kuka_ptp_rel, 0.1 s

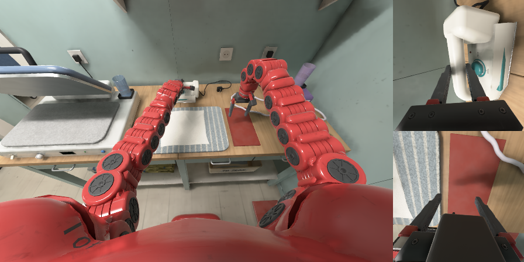R joints 56 34 -31 3 11 -36 8, 664 -260 96, 0 0 -100, 0 -100 0, 80. L joints 15 27 -16 2 -18 -11 109, 933 54 111, 86 -12 -50, -50 2 -86, 33. Torso joints 635. Camera 159 -4 633, 59 -3 -80, -4 -100 0

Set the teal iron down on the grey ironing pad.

R: PTP_REL {A1 0.11, A2 -0.01, A3 -0.05, A4 0.02, A5 0.00, A6 -0.01, A7 0.02}
L: PTP_REL {A1 -0.12, A2 -0.06, A3 -0.03, A4 0.11, A5 -0.41, A6 -0.15, A7 0.20}
L: GRIP(23.0)
